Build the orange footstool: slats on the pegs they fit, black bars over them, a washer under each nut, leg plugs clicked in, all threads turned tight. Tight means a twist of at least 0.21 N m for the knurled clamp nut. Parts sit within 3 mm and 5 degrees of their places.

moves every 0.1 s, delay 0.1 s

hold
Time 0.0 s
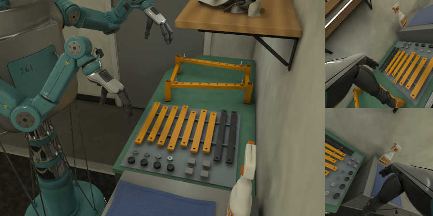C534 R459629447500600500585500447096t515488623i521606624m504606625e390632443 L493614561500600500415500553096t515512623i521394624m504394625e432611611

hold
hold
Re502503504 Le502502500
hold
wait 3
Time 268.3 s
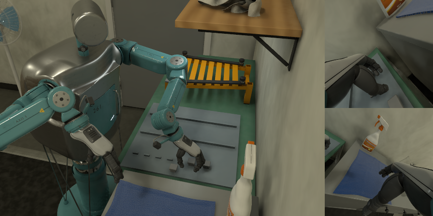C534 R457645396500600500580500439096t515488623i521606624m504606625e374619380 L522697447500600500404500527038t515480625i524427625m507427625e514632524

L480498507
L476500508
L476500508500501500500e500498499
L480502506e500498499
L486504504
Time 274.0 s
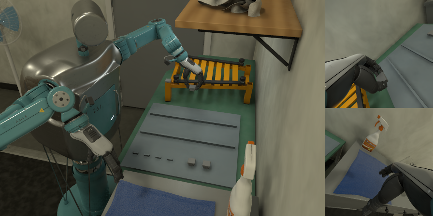C534 R457645396500600500580500439096t515488623i521606624m504606625e374619380 L534663548500600500402500520024t516472624i523433625m507433625e487625625

L501491549500482500500
L499494548500481500500
L497497548501481500500
L496500548501481501500e471513509
L496501547500481500500e472515506
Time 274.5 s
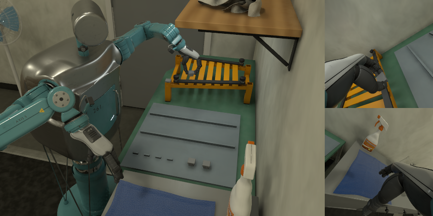C534 R457645396500600500580500439096t515488623i521606624m504606625e374620380 L533660575500600500401500488024t516472624i523433625m507433625e469631633

L495501547500481500500e473513505
L495501547501481500500e474510504
L494501547501481500500e476508503
L495501547501481500500e480507501
L495501547501481500500
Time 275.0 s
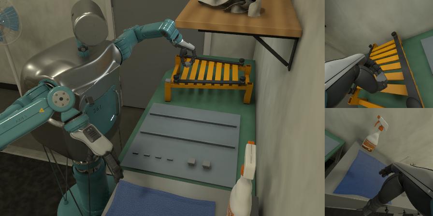C534 R457644396500600500580500439096t515488623i521606624m504606625e374619380 L531660598500600500410500457024t516472624i523433625m507433625e458636635

L495501546500481500500
L495501546500481500500
L495501547501481500500e488502500
L495500547501481500500t501472489e490503500
L495500546500481500500e493501500
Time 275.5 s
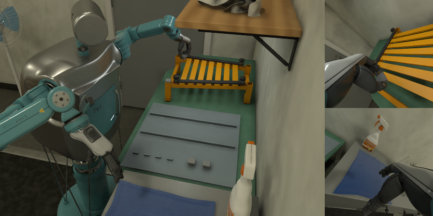C534 R457645396500600500580500439096t515488623i521606624m504606625e374619380 L528661623500600500431500428024t516472624i523433625m507433625e448639635

L495501546500481500500e496500500
L495501547501481500500e498499500
L495501546501482500500e500498500
L495501544501483500500e502497501
L496505539501484500500e503497501
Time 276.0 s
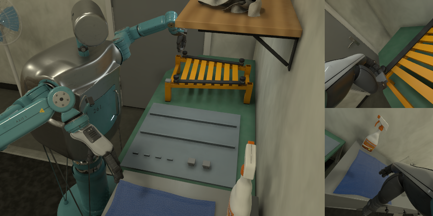C534 R457645396500600500580500439096t515488623i521606624m504606625e374619380 L525661651500600499463499407024t514472624i523433625m507433625e447638635

L497510532501487500500e502499501
L498516520501492500500t504471490m498516494
L499520510501496500500
L500517504
L500511501
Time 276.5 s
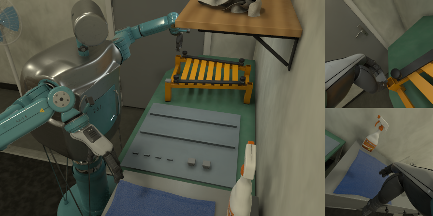C534 R457645396500600500580500439096t515488623i521606624m504606625e374619380 L523669663500600500479500402024t515472624i523433625m506433625e446639635

L500505499
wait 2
L500500500
hold
L500501500
L500502500
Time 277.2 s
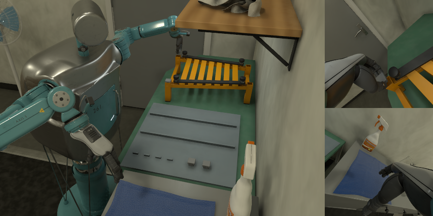C534 R457645396500600500580500439096t515488623i521606624m504606625e374619380 L523671663500600500479500402024t515472625i523433625m506433625e446639635

L500502500
hold
hold
L500504500
L501508499500501500500
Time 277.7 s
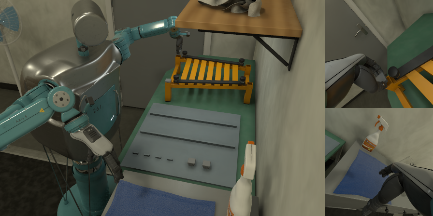C534 R457645396500600500580500439096t515488623i521606624m504606625e374619380 L523672663500600500479500402024t515472625i523433625m506433625e446639635

L501509499
L500508499
L500507500
L500507500
L500507500
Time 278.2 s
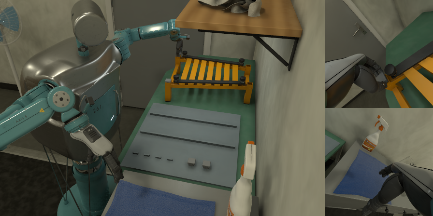C534 R457645396500600500580500439096t515488623i521606624m504606625e374619380 L524676663500600501478501402024t515472625i523433625m506433625e445639635

L500508500
L500509500
L499510500
L499511500
L499512500
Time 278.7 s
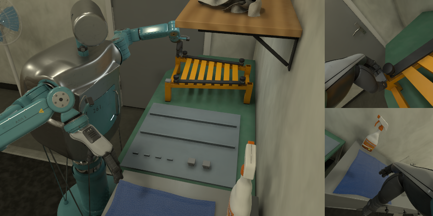C534 R456645396500600500580500439096t515488623i521606624m504606625e374619380 L524678663501600501478501402024t515472624i523433625m506433625e445640635

L500510500
Lt502471489i499514495m500514494e500505499
hold
Lt503470488i499514496
L500508500499501501500
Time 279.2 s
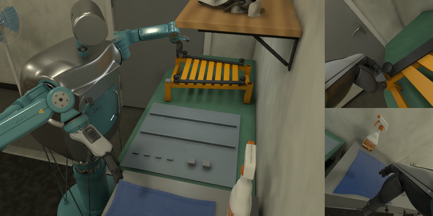C534 R456645396500600500580500439096t515488623i521606624m504606625e374619380 L524678663501600501478501402024t515472624i524433625m506433625e445641635

L500505500
L500502500
L500499500
L500497500
L500497500
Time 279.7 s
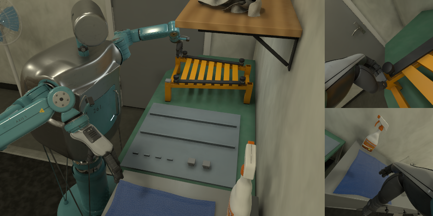C534 R457645396500600500580500439096t515488623i521606624m504606625e374619380 L523678663500600500477500403024t515472624i524432625m506433625e445640635

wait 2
Lt501485495i499507498m500508497
Lt499500500i500501500m500501500
Lt500501500i500499500m500499500
Lt500501500i500498500m500498500
Lt500501500i500498500m500498500
Lt500502500i500497500m500497500
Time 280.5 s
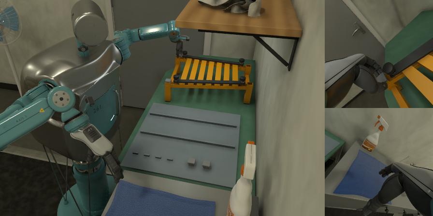C534 R457645396500600500580500439096t515488623i521606624m504606625e374619380 L523677663500600500477500403029t515474625i524430625m506431626e445640635

L500500500t500506500i500496500m500496500
Lt500504500i500497500m500498500
Li499500500
Li500501500
hold
L500500500
L500496500t500501500i500499500m500499500
